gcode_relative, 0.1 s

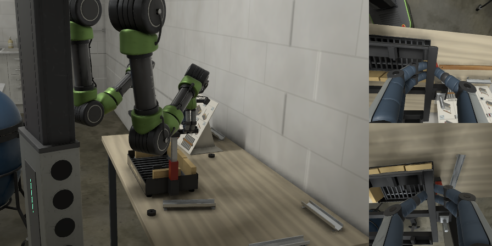R 428 37 271, -1 5 -100, -26 -96 -5, 10, tips 0 -14 143, 12 13 145, -12 13 145. L 409 398 271, -1 6 -100, 27 96 5, 9, tips 0 14 144, 12 -12 146, -12 -12 146. Base. Camera -461 -1259 728, 54 80 -26, 83 -56 2

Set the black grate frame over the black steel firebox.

T1 G91 G1 X0.0 Y0.5 Z-14.9 A0.0 B0.0 C0.0 S0.0
T2 G91 G1 X-0.6 Y-0.5 Z-15.2 A0.0 B0.0 C0.0 S0.0
